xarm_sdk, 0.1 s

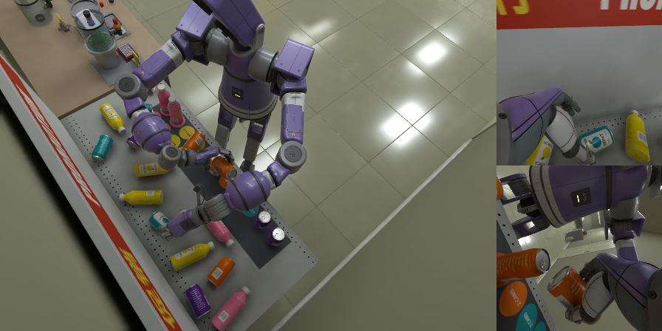R 355 92 160, 1 71 -70, -93 27 25, 51, tips 16 13 124, 21 79 125, 4 79 125, -12 77 121. L 619 24 160, -12 -50 -86, -94 34 -7, 78, tips 15 0 125, 21 -93 126, 4 -93 125, -12 -93 122. Base. Camera 785 315 1214, -41 -12 -90, -42 91 7
right.set_servo_cartesian([355.5, 92.3, 160.5, 160.3, 41.6, -119.5])
right.set_gripper_position(455)
right.move_thumb(16.3, 12.6, 124.3)
right.move_index(21.3, 79.2, 125.1)
right.move_middle(3.9, 78.8, 125.3)
right.move_ring(-12.3, 77.1, 121.3)
left.set_servo_cartesian([619.1, 24.2, 160.0, -175.6, -31.0, -112.2])
left.set_gripper_position(688)
left.move_thumb(15.3, -0.4, 124.6)
left.move_index(21.1, -93.4, 125.7)
left.move_middle(3.6, -92.8, 124.8)
left.move_ring(-12.2, -93.4, 121.8)
base.move(0.0, 0.0, 0.0)

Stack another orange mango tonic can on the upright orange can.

right.set_servo_cartesian([348.2, 83.7, 171.4, 159.0, 50.6, -117.4])
right.set_gripper_position(325)
right.move_thumb(15.8, 42.5, 117.9)
right.move_index(20.8, 62.7, 122.2)
right.move_middle(4.7, 67.7, 122.8)
right.move_ring(-12.0, 73.8, 120.9)
left.set_servo_cartesian([622.0, -6.5, 136.4, -174.2, -30.6, -110.3])
left.move_thumb(14.7, -0.5, 123.7)
left.move_index(21.0, -93.6, 125.7)
left.move_middle(3.6, -93.0, 124.8)
left.move_ring(-12.2, -93.6, 121.8)
base.move(0.1, 0.2, 0.0)
